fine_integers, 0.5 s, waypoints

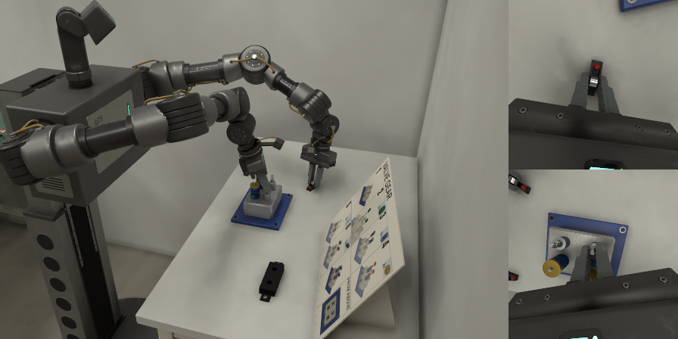R 537 125 107, 32 14 -94, 38 -93 -1, 10. L 645 333 21, -7 -16 -98, -91 41 0, 16. Base. Camera 848 -981 830, -26 83 -50, 95 30 0
53728,12546,10700,-29664,-5807,-5258,1040,64544,33284,2053,16257,-25113,1486,1606,0,0,0

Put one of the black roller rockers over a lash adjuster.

53752,12569,10677,-29661,-5809,-5267,2248,64556,33299,2047,16382,-25037,1500,12,0,1,8
